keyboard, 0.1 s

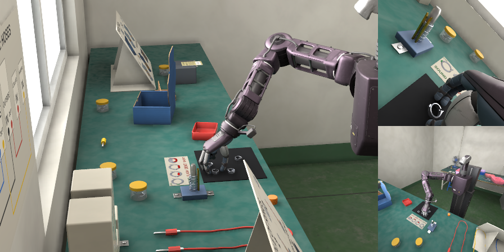R 64 803 1675, 0 100 0, -96 0 -27, 30, tips 12 18 104, 20 61 105, 5 60 105, -9 34 56, -18 33 50. Base. Camera 819, -1 37 93, 100 2 0

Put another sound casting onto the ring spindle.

> x10
